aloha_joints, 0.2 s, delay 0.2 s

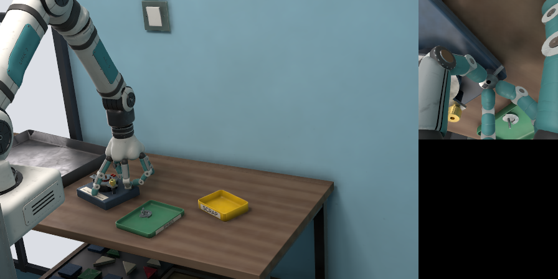R joints 1 46 102 1 31 118, 586 -4 35, 0 1 -100, -50 -87 -1, 18, tips 0 -17 132, 91 -30 145, 10 14 132, -10 14 132, -93 -30 144. Torso joints 731. Camera -876 -909 852, 84 38 -38, 38 -92 -8
[0.013, 0.810, 1.786, 0.019, 0.548, 2.060, 0.11, 0.000, -0.017, 0.132, 0.091, -0.030, 0.145, 0.010, 0.014, 0.132, -0.010, 0.014, 0.132, -0.093, -0.030, 0.144, 0.731]

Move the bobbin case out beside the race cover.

[0.010, 0.810, 1.790, 0.008, 0.539, 2.074, 0.13, 0.000, -0.018, 0.133, 0.093, -0.030, 0.144, 0.010, 0.015, 0.132, -0.011, 0.014, 0.132, -0.095, -0.030, 0.142, 0.731]
